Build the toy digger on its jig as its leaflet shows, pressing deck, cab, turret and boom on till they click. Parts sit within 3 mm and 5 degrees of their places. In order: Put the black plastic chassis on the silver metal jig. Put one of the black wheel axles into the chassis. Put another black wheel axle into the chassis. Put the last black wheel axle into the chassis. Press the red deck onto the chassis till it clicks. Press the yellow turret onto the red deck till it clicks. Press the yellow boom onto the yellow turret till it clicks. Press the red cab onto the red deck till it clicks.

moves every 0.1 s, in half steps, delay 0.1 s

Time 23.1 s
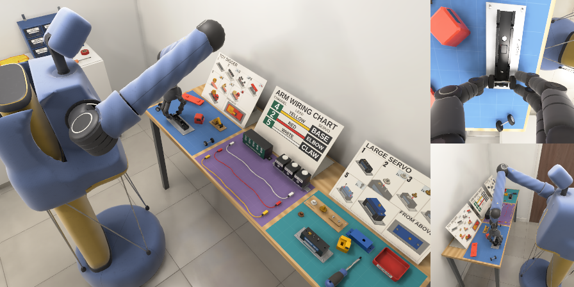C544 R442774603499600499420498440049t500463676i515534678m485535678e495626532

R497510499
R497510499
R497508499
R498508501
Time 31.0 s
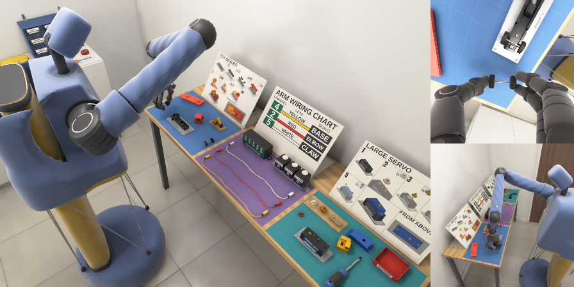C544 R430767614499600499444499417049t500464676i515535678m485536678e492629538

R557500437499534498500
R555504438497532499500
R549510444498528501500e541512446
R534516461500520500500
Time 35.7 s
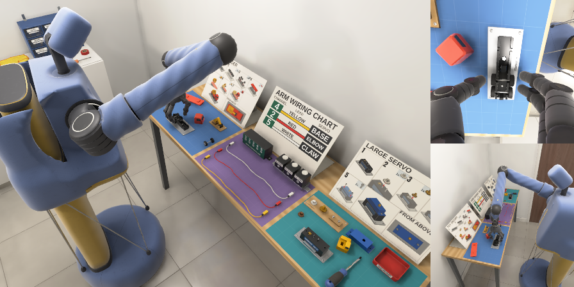C544 R450770593499600499420499440067t500455676i515544678m485544678e508630515

R568476432e538482409
R572488427500502500500e537490405
R573492429e534494407
R571496430e532498408
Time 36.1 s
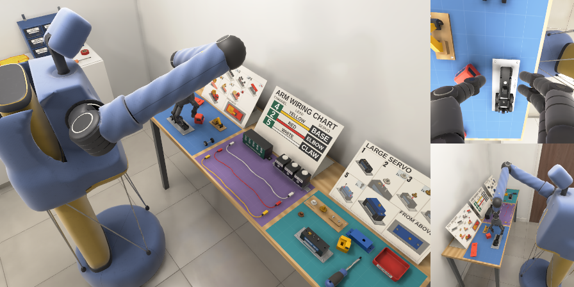C544 R465765578498600500419499441067t500455676i515544678m485544678e516627495

R570496431498502501500e528500408
R570498428e525502407
R570502428499502498500e521504409
R564506434499502498500e517508418
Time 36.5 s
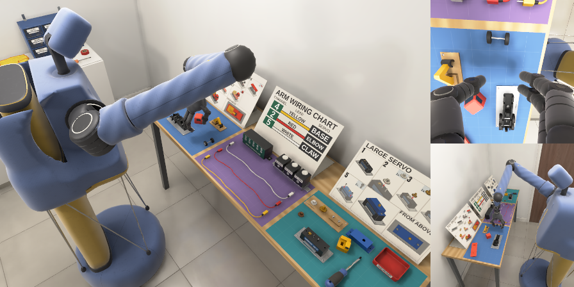C544 R481765563498600500419498442067t500455676i515544678m485544678e521627474

R554510444e512512434
R538516461
R524520478
R509514491
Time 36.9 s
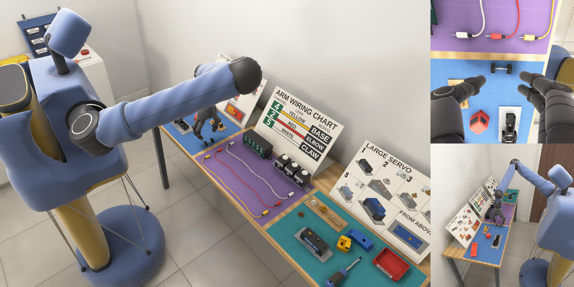C544 R492769552498600500418498442067t500455676i515544678m485544678e524629463

R501502497499502498500
hold
hold
R497510499
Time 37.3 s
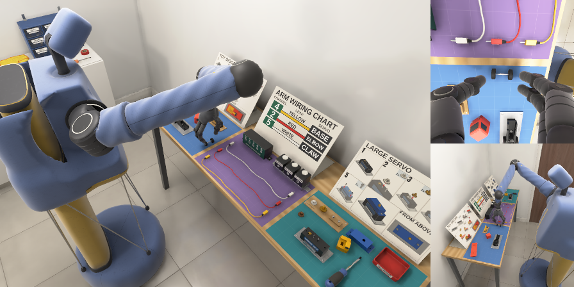C544 R493770551498600499418498443067t500455676i515544678m485544678e524630463

R499526498
R500536500
R498536501
R496532500
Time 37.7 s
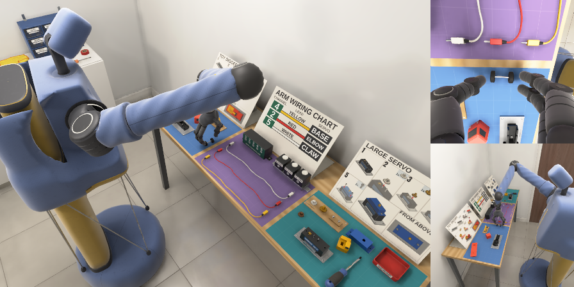C544 R493776551498600499418498443067t500455676i515544678m485544678e525635465

R496522500500500500500e504516507
R498510501
R498500501
hold
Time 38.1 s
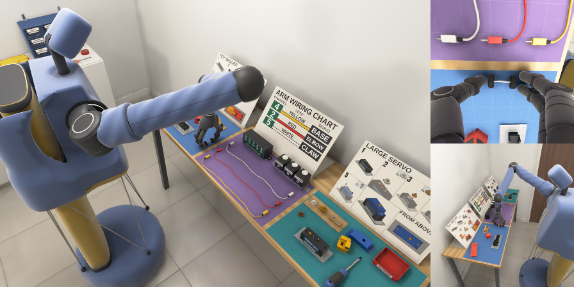C544 R493780551498600499418498443067t500455676i515544678m485544678e526637466

hold
Rt500504500i500496500m500496500
Rt500502500i500499500m500499500
Rt500504500i500497500m500497500
Ri500497500m500497500
Rt500505500i500495500m500495500
Rt500505500i500495500m500495500
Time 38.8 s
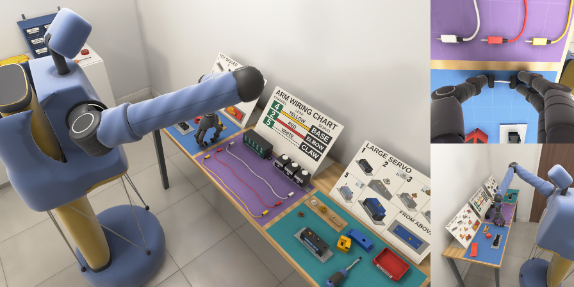C544 R493780551498600499418498443058t500459676i515540678m485540678e526637466

Rt500505500i500495500m500495500
Rt500501500i500499500m500498500
Rt500505499i500496499m500495499
Rt500510498i500493499m500492499
Rt500512497i500491498m500491498
Rt500512497i500491498m500491498
Rm500490498
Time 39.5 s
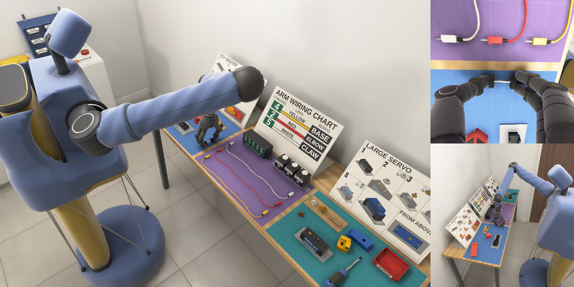C544 R493780551498600499418498443049t500464676i515535677m485535678e526637466

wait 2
R495476503
R489454508
R468444529500498500500
R446446547e480466552
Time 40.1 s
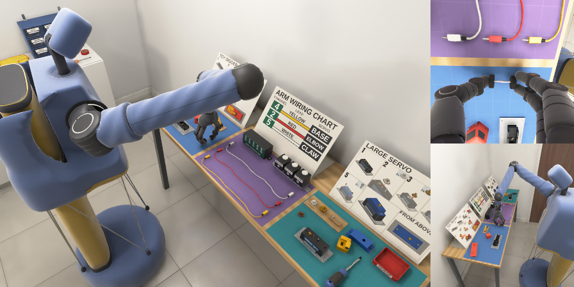C544 R490773554498600499418498442049t500464676i515535677m485535678e524632467

R429462563499498498500
R418478571500496500500
R415490573e478504594
R415496575500498500500e473502598
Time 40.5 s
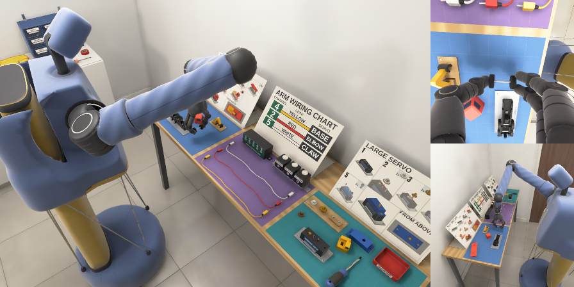C544 R474767568498600499419498441049t500464676i515535677m485535678e519628486

R420502570500498500500e473508594
R428508561500498500500e477516580
R448516542501498502500e486522555
R469522526
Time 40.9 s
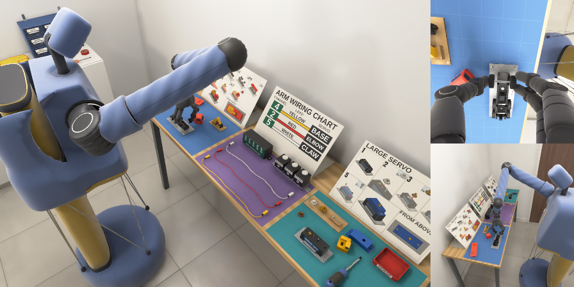C544 R459770581499600498420498440049t500464676i515535677m485535678e513630505

R488514511
R495504503
hold
R497498499
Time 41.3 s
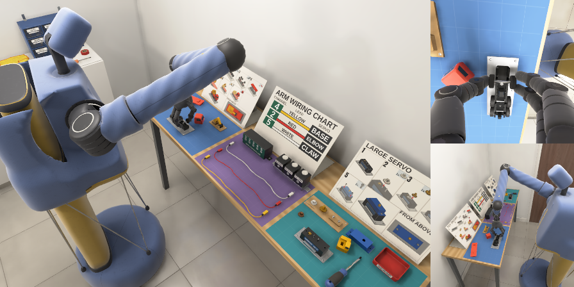C544 R458772582498600499420498439049t500464676i515535677m485535678e513632507

hold
R497500499
R499504498
R499506498
R498508501
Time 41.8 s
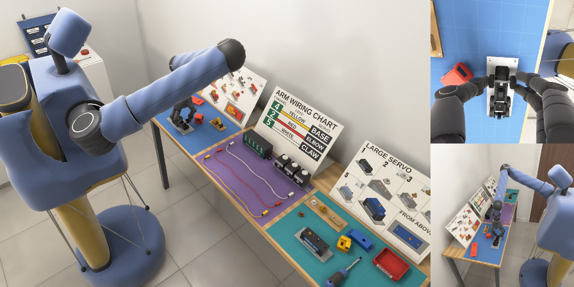C544 R458773582498600499420498439049t500464676i515535677m485535678e513633507

R496508502
R496508502
R497508499
R497510499
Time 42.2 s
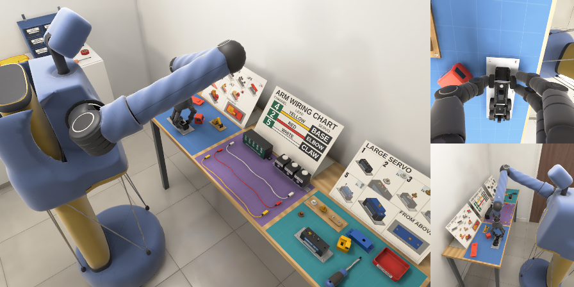C544 R458775582498600499420498439049t500464676i515535677m485535678e514635507

R498510501
R498508501
R496508502
R496508502
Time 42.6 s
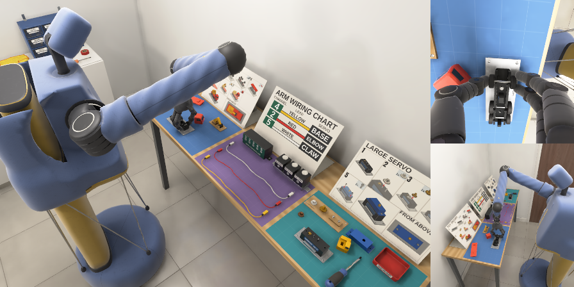C544 R458777582498600499420498439049t500464676i515535677m485535678e514637508

R497504499
hold
hold
R498500501
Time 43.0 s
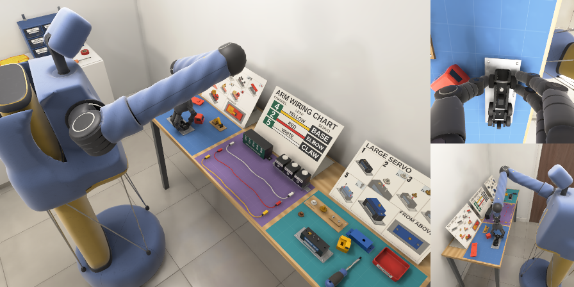C544 R458778582498600499420498439049t500464676i515535677m485535678e514637508

Rt500509498i500493499m500493498
R498498501t500503500i500498500m500498500
Rt500499500i500501500m500501500
Rt500498500i500502500m500502500
Rt500497500i500503500m500503500
Rt500496500i500504500m500504500
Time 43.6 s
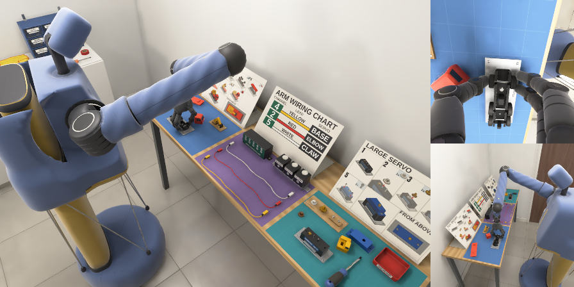C544 R458778582498600499420498439054t500462676i515538678m485538678e514637508

hold
Rt500497500
hold
R498492501t500495500i500504500m500504500
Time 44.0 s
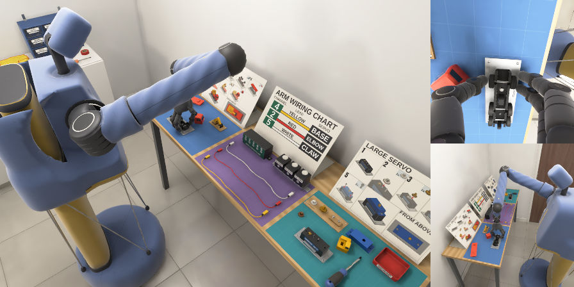C544 R458778582498600499420498439060t500458676i515541678m485541678e514637508

R497474504
R499456510499496498500e491468496
R502448538499492498500e480462513
R503450569500490500500e473470530
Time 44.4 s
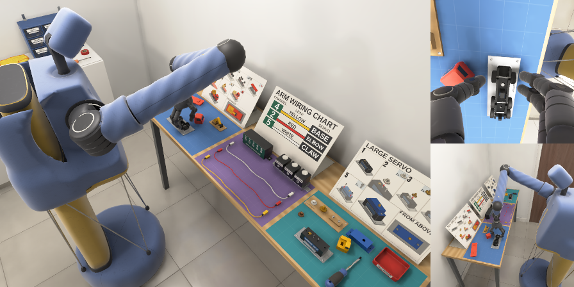C544 R458771586499600499422498437067t500454676i515544678m485544678e512631509

R506464595500488500500e467482549
R508480607500486500500
R510490615500486500500
R508494612502484499500
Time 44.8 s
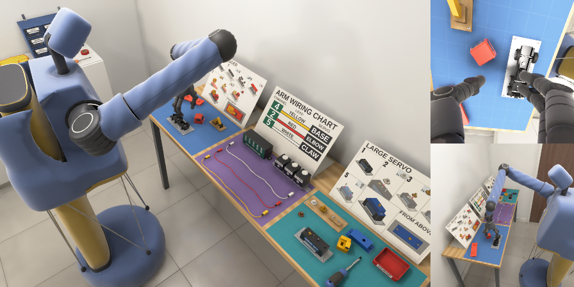C544 R460765608498600498429497430068t500454676i515544678m485544678e503629522

R508498612502484499500
R508498612502484499500e446510577
R507500614502484499500
R507502610504486498500
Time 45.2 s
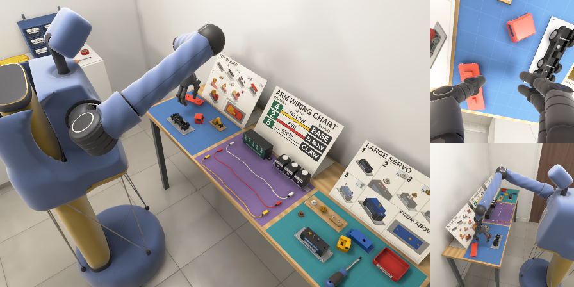C544 R463765632498600497438496422068t500454676i515544678m485544678e491631539

R508506603504488498500
R508512591504488498500
R505518568503492496500
R501522540501496497500
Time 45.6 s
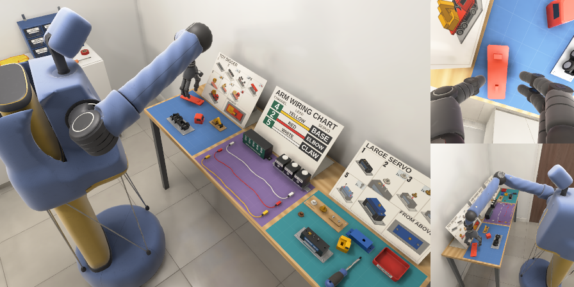C544 R465768652498600497445497417068t500454676i515544678m485544678e480637553

R500514516502498499500
hold
hold
R499498498
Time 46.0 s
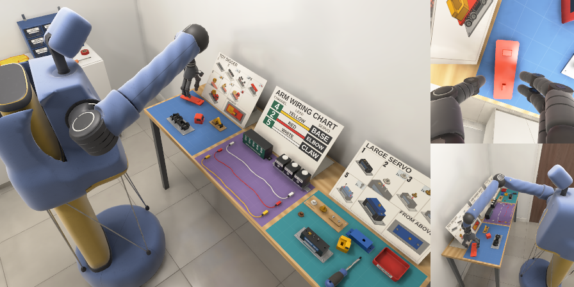C544 R465770654499600498445498416068t500454676i515544678m485544678e479639555

R499500498
R497508490
R496518484
R498532488
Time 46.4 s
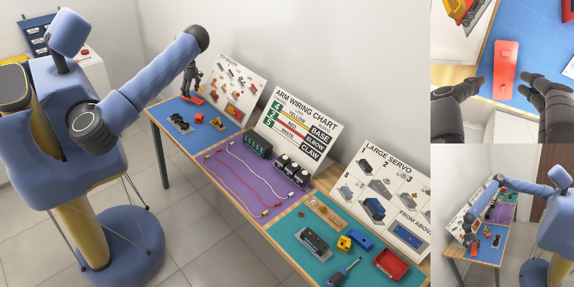C544 R464772652499600498445498416068t500454676i515544678m485544678e480640554

R499538494502502499500
R499534498
R500524500
R497510499e505522504
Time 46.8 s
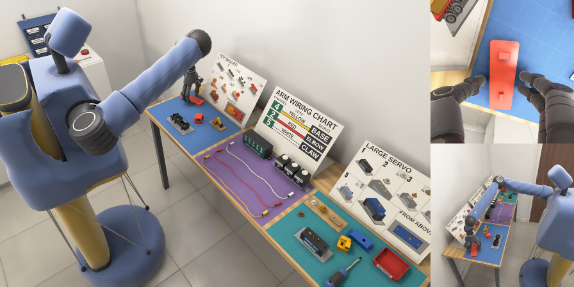C544 R465780652499600499445498417068t500454676i515544678m485544678e481645555

R497502499
hold
R499498498
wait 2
R499496498
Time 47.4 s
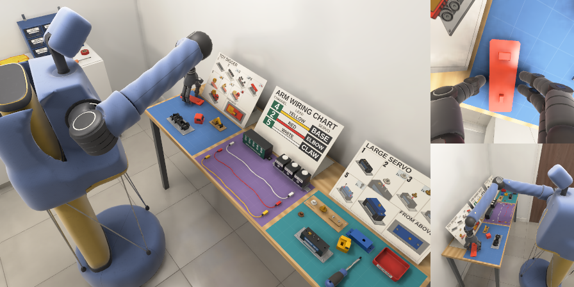C544 R465780652499600499445499417068t500454676i515544678m485544678e482646555

hold
hold
R499498498
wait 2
Rt500505500i500495500m500495500
hold
Rm500495500
Rt500504500i500496500m500495500
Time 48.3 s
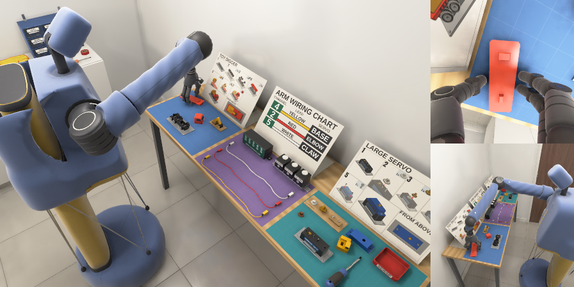C544 R465780652499600499445499417060t500458676i515540678m485540678e482646554

Rt500504500i500496500m500495500
Rt500504500i500496500m500495500
Rt500504500i500496500m500495500
Rt500499500i500496500m500500499
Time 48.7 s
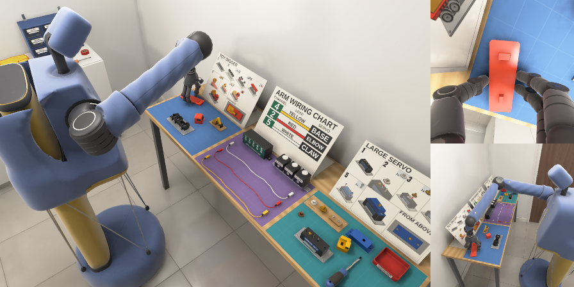C544 R465780652499600499445499417052t500461676i515535678m485536678e482646555

Rt500505499m500496499
Rt500516496i500490498m500488497
Rt500526492i500483495m500481495
Rt500527491i500480494m500479494
Rt500527491i500479494m500478494
hold
Rt500526492
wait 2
R498478496
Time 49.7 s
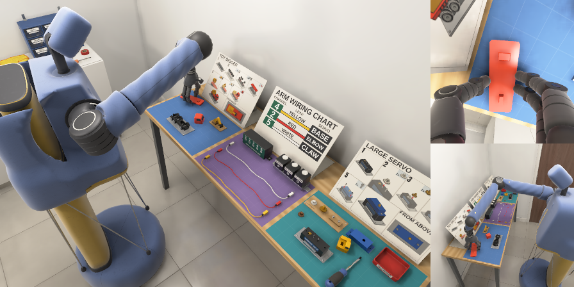C544 R465780652499600499445499417048t500464676i515535678m485534677e482646555

R497458490500502500500
R493446470500506500500
R487446446500510500500
R481456426500512500500
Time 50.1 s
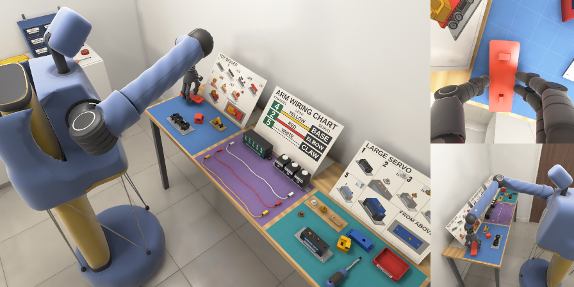C544 R464772647499600499442499418048t500464676i515535678m485534677e486639548

R478470409498514501500
R476480401498516501500e546480439
R476486400498516501500
R474490401498516501500
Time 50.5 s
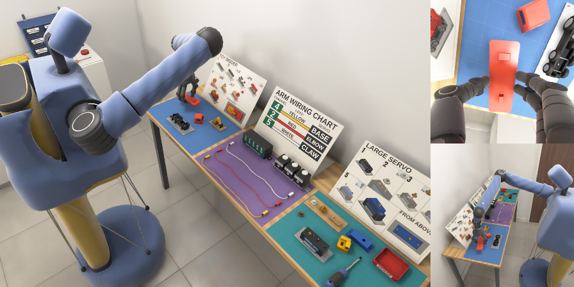C544 R459766628500600500433500425048t500464676i515535678m485534677e497634534

R474494401498516501500
R474496401498514501500
R475498402498514501500e532496446
R476502413498512501500
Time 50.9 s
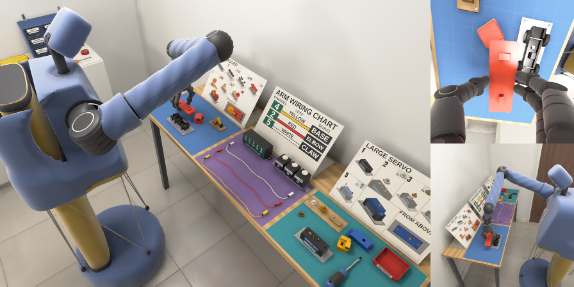C544 R454765607500600500425500433048t500464676i515535678m485534677e505632521

R479506427496510502500
R484514449496508502500
R491520471
R495514487
